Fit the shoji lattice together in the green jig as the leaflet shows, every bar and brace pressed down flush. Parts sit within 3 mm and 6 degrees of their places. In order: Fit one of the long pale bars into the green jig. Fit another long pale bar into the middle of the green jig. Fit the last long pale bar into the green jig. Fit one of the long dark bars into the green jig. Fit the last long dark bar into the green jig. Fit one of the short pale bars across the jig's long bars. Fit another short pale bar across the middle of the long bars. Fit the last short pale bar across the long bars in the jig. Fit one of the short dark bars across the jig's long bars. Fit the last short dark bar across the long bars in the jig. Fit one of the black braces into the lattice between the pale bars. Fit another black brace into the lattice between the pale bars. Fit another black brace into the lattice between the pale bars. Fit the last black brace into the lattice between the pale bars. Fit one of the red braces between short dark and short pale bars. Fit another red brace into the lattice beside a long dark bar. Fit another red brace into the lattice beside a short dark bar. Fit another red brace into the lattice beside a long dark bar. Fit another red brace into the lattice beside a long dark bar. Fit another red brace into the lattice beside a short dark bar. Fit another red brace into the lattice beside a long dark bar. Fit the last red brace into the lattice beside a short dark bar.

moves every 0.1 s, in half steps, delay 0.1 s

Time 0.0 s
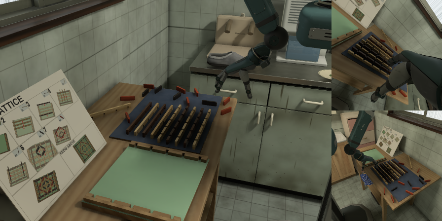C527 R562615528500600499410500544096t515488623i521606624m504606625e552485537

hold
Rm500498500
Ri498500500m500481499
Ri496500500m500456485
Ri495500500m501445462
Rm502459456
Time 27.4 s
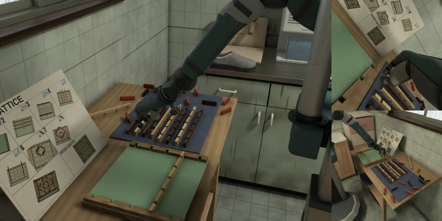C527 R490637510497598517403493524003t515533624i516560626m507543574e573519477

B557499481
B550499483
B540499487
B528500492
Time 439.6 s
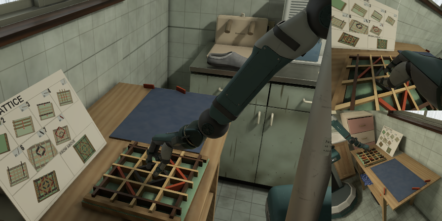C527 R493637445463591483445493583010t515529625i515564626m506544574e576522406

hold
B502500499
B509500494
B520500488
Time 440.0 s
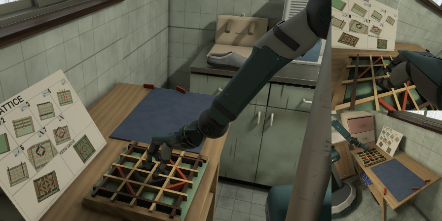C527 R493637445463591483445493583010t515529625i515564626m506544574e577522407

B530499481
B539499474
R502500501 B548499470
B555498466
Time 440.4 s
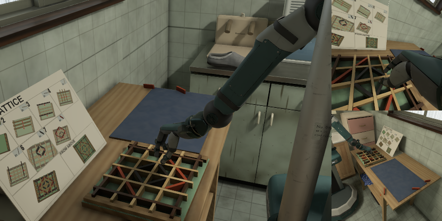C527 R501637466462591485450493587010t515529625i515564626m506544574e583522425

B561498461
B565497460
B567497458
B568497458
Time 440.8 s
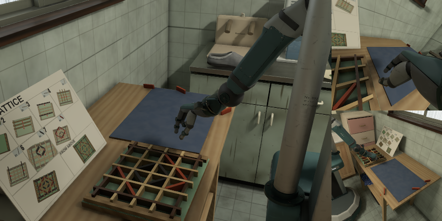C527 R519637505460591490461493592010t515529625i515564626m506544574e596522455

B567497460
B565498461
B560498464
B555498466
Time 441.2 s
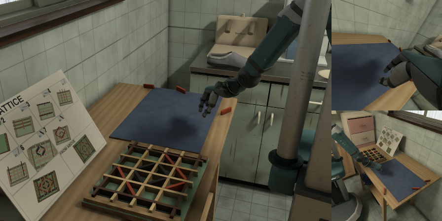C527 R543637542459591495472493596010t515529625i515564626m506544574e612522483

B548498470
B540499476
B530499482
B520499488
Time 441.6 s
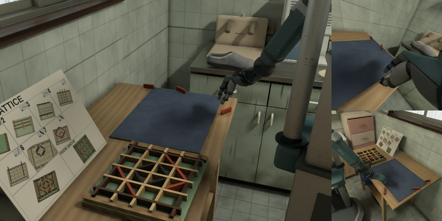C527 R562637566459591498481493598010t515529625i515564626m506544574e625522499

R498498499 B510499494
hold
hold
hold
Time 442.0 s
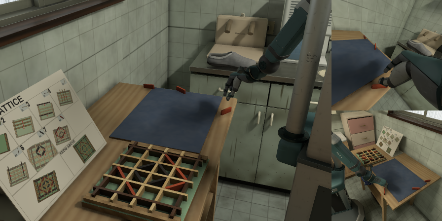C527 R565637570459591499482493598010t515529625i515564626m506544574e627522502

hold
B500500500
hold
hold
hold
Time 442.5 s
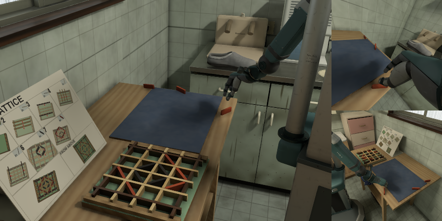C527 R565637571459591499482493598010t515529625i515564626m506544574e627522502

R503516500
R507534501
R509546502500502500500
R508552499
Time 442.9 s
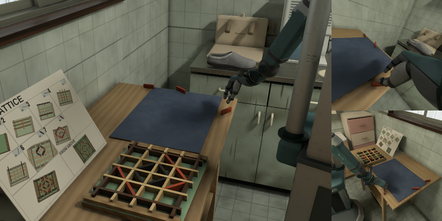C527 R566643571459591499483493598010t515529625i515564626m506544574e624524506

R506546499
R504536501
R502524501
R500514500
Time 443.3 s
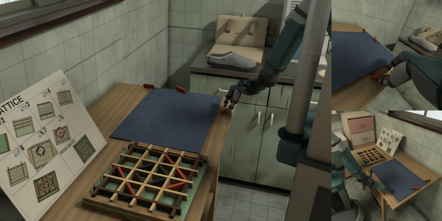C527 R567651571459591499483493598010t515529625i515564626m506544574e621528510

R501508498
hold
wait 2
Rt500507500i500494500
hold
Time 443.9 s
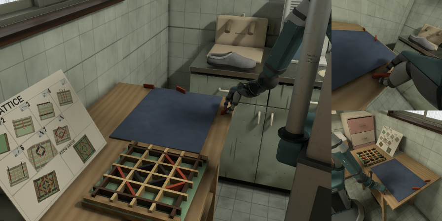C527 R567653571459591499483493598010t515529625i515564626m506544574e620529511

Rt501507500i501494500
Rt501507500i501493500
Rt500506500i501494500
Rt500503499i500497499
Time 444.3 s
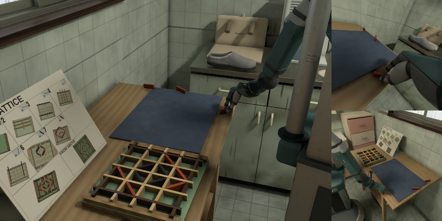C527 R567653571459591499483493598000t515536625i516558626m506544574e620529511

Rt500506497i501494497m500500499
Rt501510496i502490496m500500497
Rt501512496i502489496
Rt501511496m500500497
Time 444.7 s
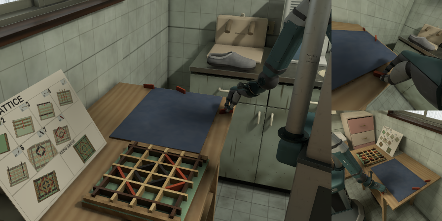C527 R567653571459591499483493598000t515538625i516556626m506544572e620529511

R500494500m500500497
R500484500m500500497
R500468500
R500450500t501510497m500500497
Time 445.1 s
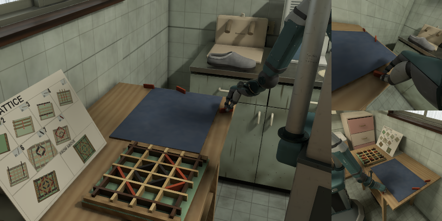C527 R567650571459591499483493598000t515538624i516556626m506544569e622527509

R503438515499504502500
R509436543499510504500
R513452571499516504500m500500497
R518478588499518504500
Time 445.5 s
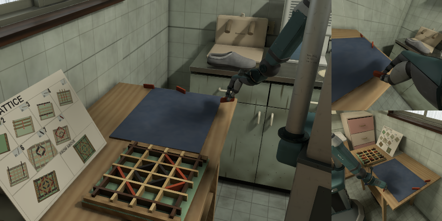C527 R568637577457590501489493599000t515538624i516556626m506544566e627523505

R518496583499516504500
R514500560499512504500m500501498
R510500533500508503500
R506500515
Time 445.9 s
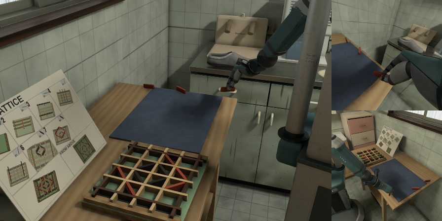C527 R571636592455589505499494600000t515538624i516556626m506545563e627526511

R503500505
hold
hold
Rm499498499
hold
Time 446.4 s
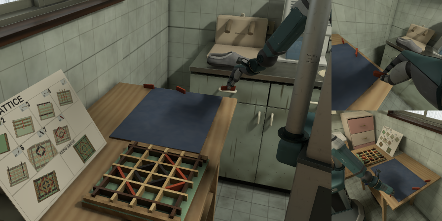C527 R571636593455589505500494600000t515538624i516556626m506545563e627526511

hold
Rm500498500
hold
Rm500499501
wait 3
B498500501
B491500503
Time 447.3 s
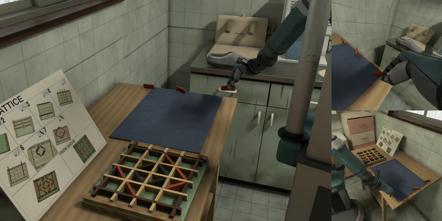C527 R571636593455589505500494600000t515538624i516556626m505542563e627526511

B482500507
B472500510
B463500513
B455499516
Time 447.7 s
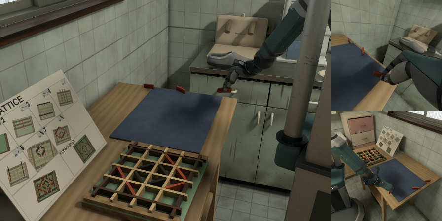C527 R563636583454589504497494600000t515538624i516556626m505542563e619526501

B448499520
B442499521
B437499523
R500498497 B434498525
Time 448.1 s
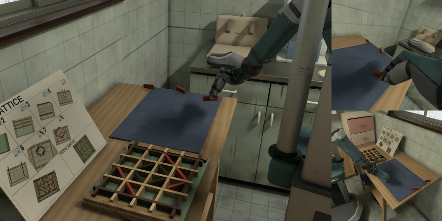C527 R543636559454589501491494599000t515538624i516556626m505542563e604526478

B431498526
B430498525
B431498525
B434498525
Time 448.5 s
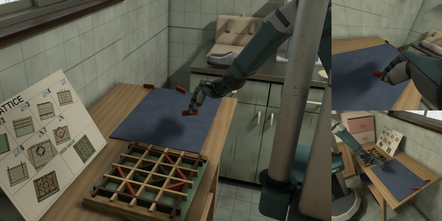C527 R523636529454589498484494599000t515538624i516556626m505542563e591526457

B438499523
B442499521
B448499520
B456499517
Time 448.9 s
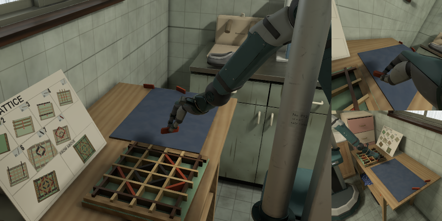C527 R502636493455589495477494597000t515538624i516556626m505542563e574526424

R500500503 B464499513
B473500509
B482500505
B492500503
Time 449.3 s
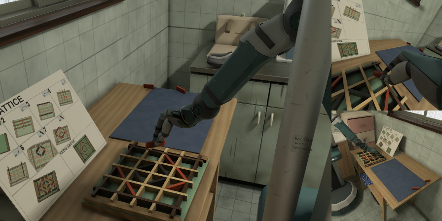C527 R494636477455589493473494596000t515538624i516556626m505542563e570526413

hold
hold
R500500500 B500500500
hold
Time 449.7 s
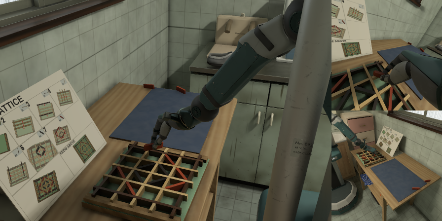C527 R493636475455589493473494596000t515538624i516556626m505542563e569526411

hold
hold
R499506502498500499500
R496514502497500495500
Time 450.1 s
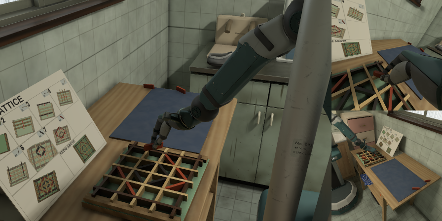C527 R493637475455589493473494596000t515538624i516556626m505542563e569527412

R496522502497500495500
R499524502497500498500
R500518500
R500510500
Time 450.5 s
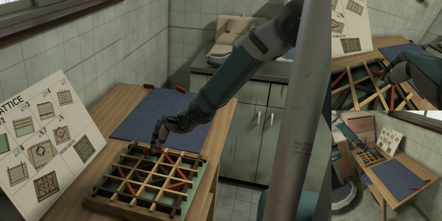C527 R493641476457590490473497596000t515538624i516556626m505542563e566529414

hold
hold
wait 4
R502502501
R502504501
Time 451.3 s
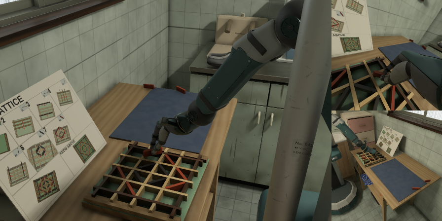C527 R493642476457590491473497596000t515538624i516556626m505542563e566529414

R500506500
R500506500
R500504500
R502504501
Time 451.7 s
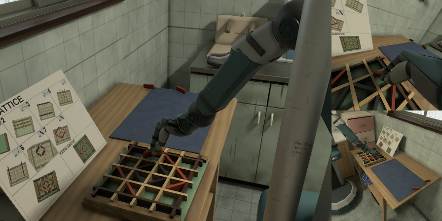C527 R493643476457590491473497596000t515538624i516556626m505542563e565530415

hold
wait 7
R501502498
R501508498
R500514500
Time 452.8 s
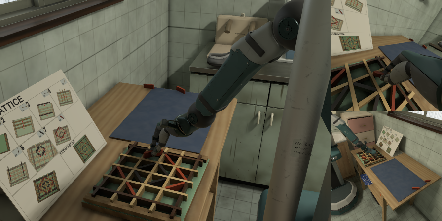C527 R493644476457590491473497596000t515538624i516556626m505542563e565530415

R498518499
R498518499
R500512500
R500506500
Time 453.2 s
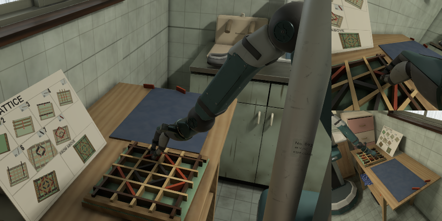C527 R493647476457590491473497596000t515538624i516556626m505542563e563532417

hold
hold
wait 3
Rt501505498i501495498m500499500
Rt501500500i500499500m500500501
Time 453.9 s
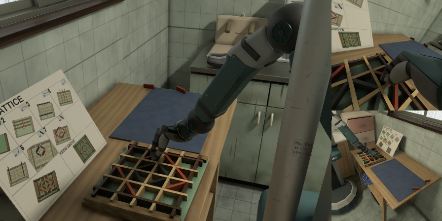C527 R493648476457590491473497596000t515538624i516556626m505542563e563532417

Rt500498500i500502500m500501500
Rt500496500i500504500m500501500
Rt499495500i499506500m500500502
Ri499505500m500502505
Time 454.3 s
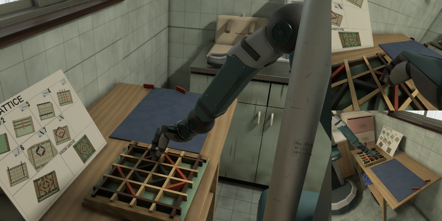C527 R493648476457590491473497596001t515535625i516559626m506543563e563532417

Ri499502500m501500505
Rt500499500
Rm501498504
hold
R500496500m500500502
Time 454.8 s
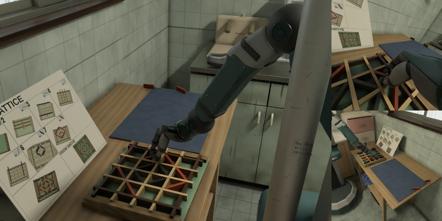C527 R493648476457590491473497596005t515532625i515562626m507542570e563532417

R500488500m500501502
R500480500
R502474501
R502476501m499501502
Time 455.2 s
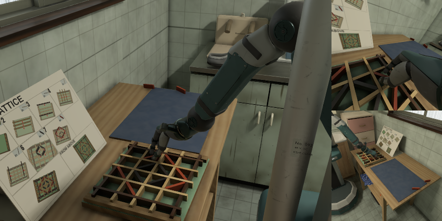C527 R493645476457590490473497596005t515532625i515562626m507542572e565530415

R501488498
hold
Rm500501501
R500498500
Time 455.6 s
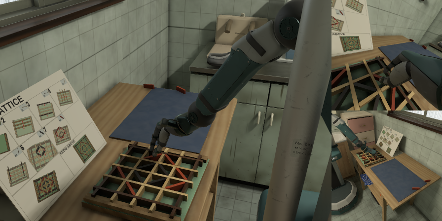C527 R493642476457590490473497596006t515532625i515562626m506543574e566529414

hold
R500498500t500495500i499505500
R500490500t500494500i499506500
R500482503i500505500
R502478520500502500500
